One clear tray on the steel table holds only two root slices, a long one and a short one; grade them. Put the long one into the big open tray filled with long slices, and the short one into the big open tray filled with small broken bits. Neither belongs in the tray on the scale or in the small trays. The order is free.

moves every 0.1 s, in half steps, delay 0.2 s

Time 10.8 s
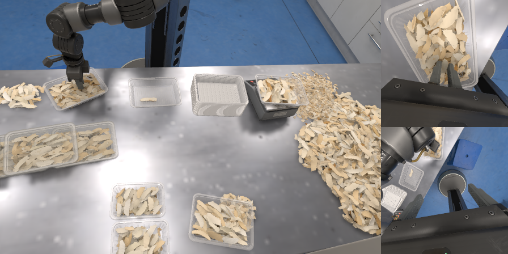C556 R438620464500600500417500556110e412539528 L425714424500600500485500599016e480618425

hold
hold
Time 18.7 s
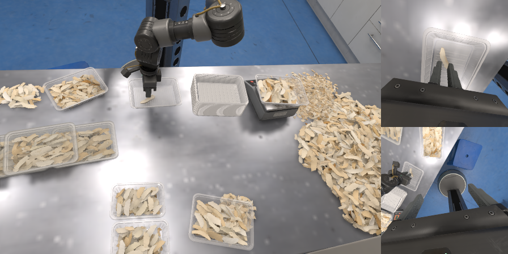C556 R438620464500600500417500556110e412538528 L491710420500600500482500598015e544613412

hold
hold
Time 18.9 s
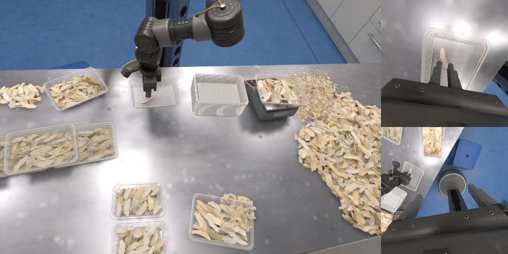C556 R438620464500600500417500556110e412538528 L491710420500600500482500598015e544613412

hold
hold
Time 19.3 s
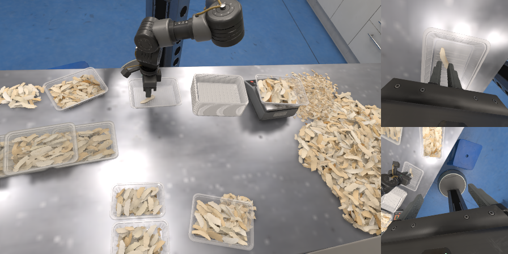C556 R438620464500600500417500556110e412538528 L491710420500600500482500598015e544613412

hold
hold
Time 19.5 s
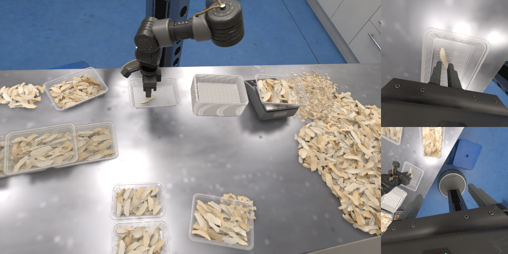C556 R438620464500600500417500556110e412538528 L491710420500600500482500598015e544613412

hold
hold
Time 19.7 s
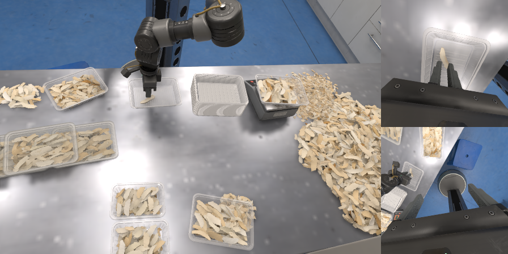C556 R438620464500600500417500556110e412538528 L491710420500600500482500598015e544613412

hold
hold
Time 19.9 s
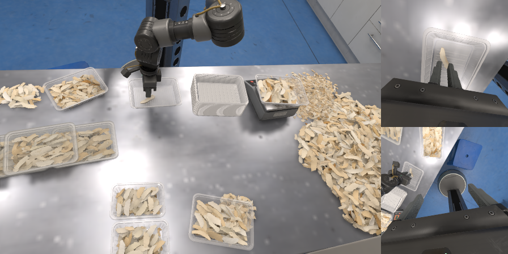C556 R438620464500600500417500556110e412538528 L491710420500600500482500598015e544613412

hold
hold
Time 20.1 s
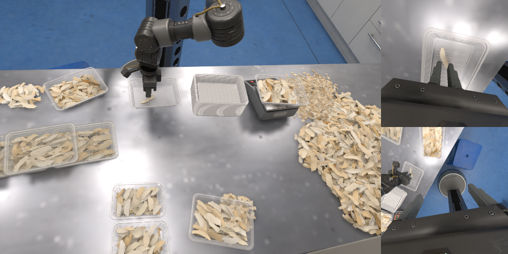C556 R438620464500600500417500556110e412538528 L491710420500600500482500598015e544613412

hold
hold
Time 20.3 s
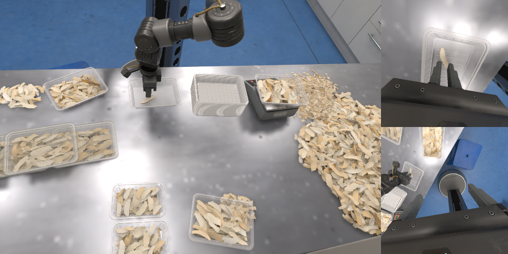C556 R438620464500600500417500556110e412538528 L491710420500600500482500598015e544613412

hold
hold
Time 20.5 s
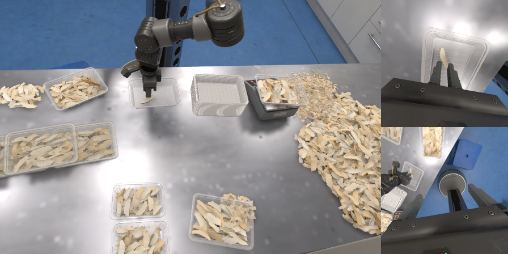C556 R438620464500600500417500556110e412538528 L491710420500600500482500598015e544613412

hold
hold
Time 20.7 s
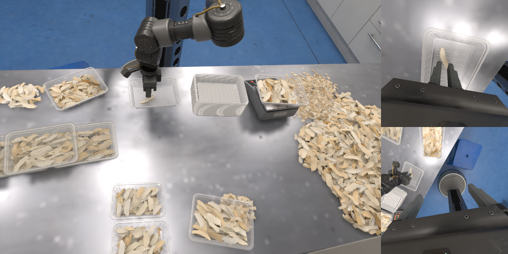C556 R438620464500600500417500556110e412538528 L491710420500600500482500598015e544613412

hold
hold
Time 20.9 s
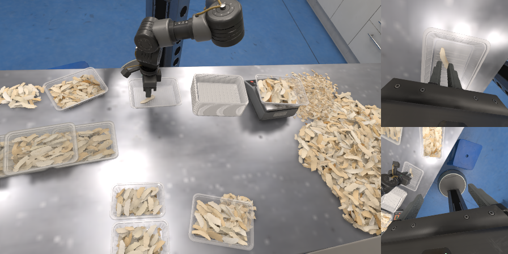C556 R438620464500600500417500556110e412538528 L491710420500600500482500598015e544613412

hold
hold
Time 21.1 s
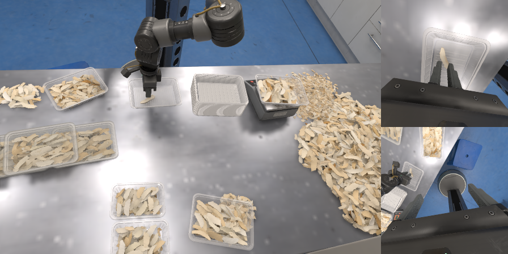C556 R438620464500600500417500556110e412538528 L491710420500600500482500598015e544613412

hold
hold
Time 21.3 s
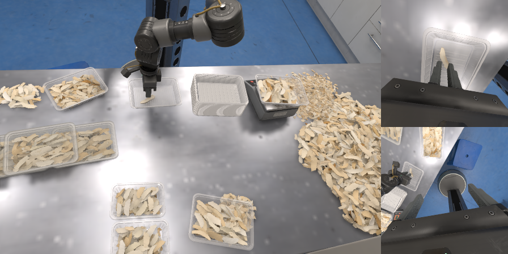C556 R438620464500600500417500556110e412538528 L491710420500600500482500598015e544613412

hold
hold
hold
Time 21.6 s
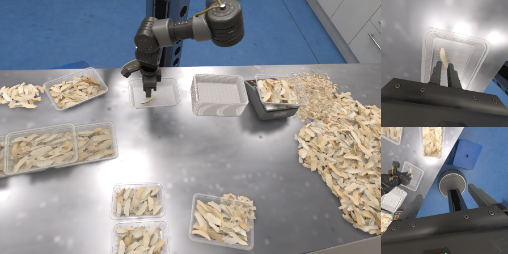C556 R438620464500600500417500556110e412538528 L491710420500600500482500598015e544613412

hold
hold
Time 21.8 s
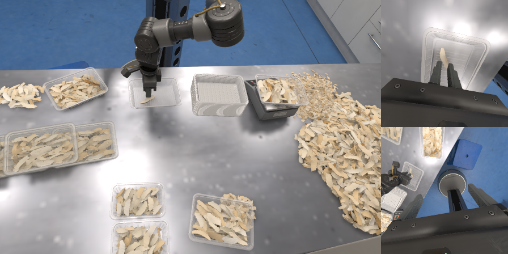C556 R438620464500600500417500556110e412538528 L491710420500600500482500598015e544613412

hold
hold
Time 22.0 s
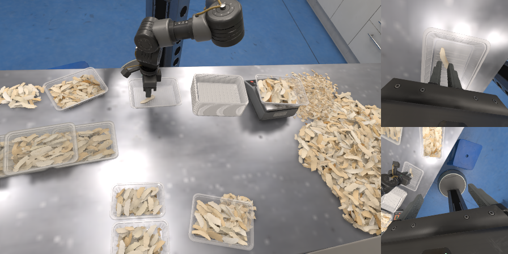C556 R438620464500600500417500556110e412538528 L491710420500600500482500598015e544613412

hold
hold
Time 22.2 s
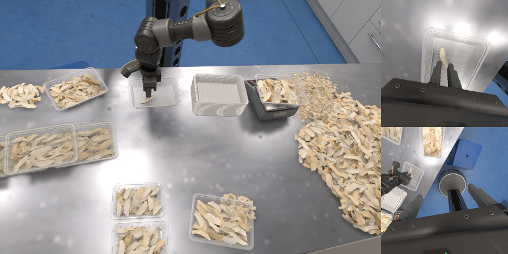C556 R438620464500600500417500556110e412538528 L491710420500600500482500598015e544613412

hold
hold
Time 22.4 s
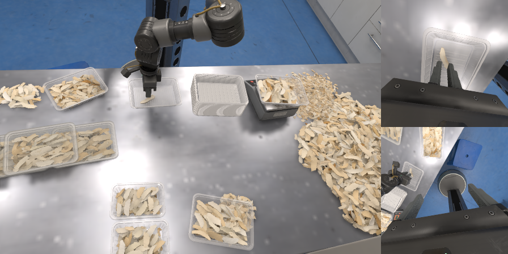C556 R438620464500600500417500556110e412538528 L491710420500600500482500598015e544613412

hold
hold
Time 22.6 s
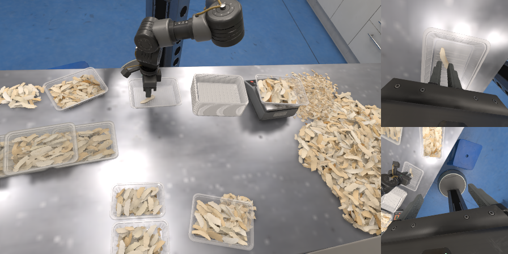C556 R438620464500600500417500556110e412538528 L491710420500600500482500598015e544613412

hold
hold
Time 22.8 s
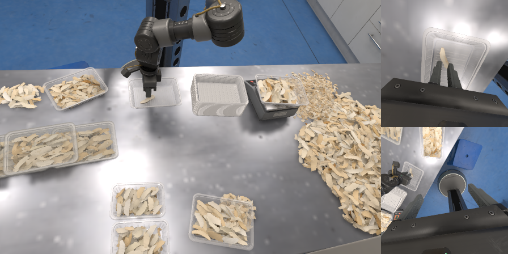C556 R438620464500600500417500556110e412538528 L491710420500600500482500598015e544613412

hold
hold
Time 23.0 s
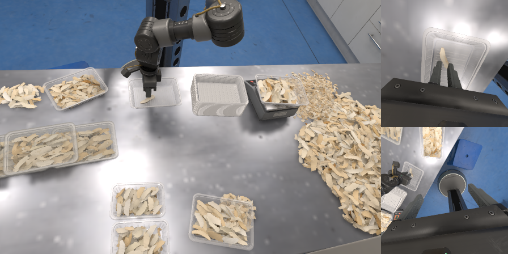C556 R438620464500600500417500556110e412538528 L491710420500600500482500598015e544613412

hold
hold
